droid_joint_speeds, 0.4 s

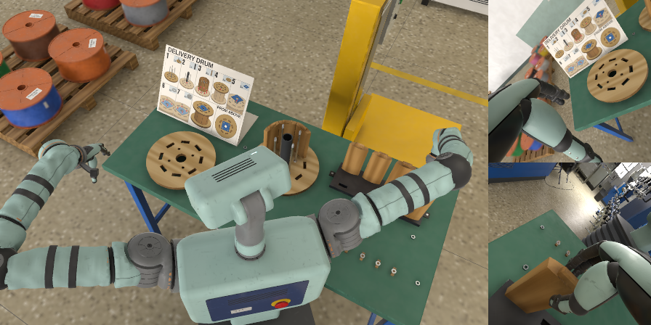R joints 82 100 -127 68 -83 112 -32, 210 -630 165, -1 0 -100, -76 65 0, 35, tips 12 16 104, 18 63 105, 3 63 105. L joints 80 114 -73 121 121 -58 23, 399 378 346, 0 0 -100, -94 34 0, 81, tips 13 10 103, 18 -89 104, 3 -90 105. Torso joints 346. Base. Camera -323 62 1289, 57 -9 -82, -18 -98 -1

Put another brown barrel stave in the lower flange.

[0.00, -0.01, 0.00, -0.01, 0.01, 0.00, 0.00, 0.79, 0.000, 0.027, 0.000, 0.000, -0.026, 0.000, 0.000, -0.024, 0.000, 0.00, -0.01, 0.00, 0.00, 0.00, 0.00, 0.01, 0.00, 0.000, 0.000, 0.000, 0.000, 0.000, 0.000, 0.000, 0.000, 0.000, 0.000, 0.000, 0.000, 0.000]
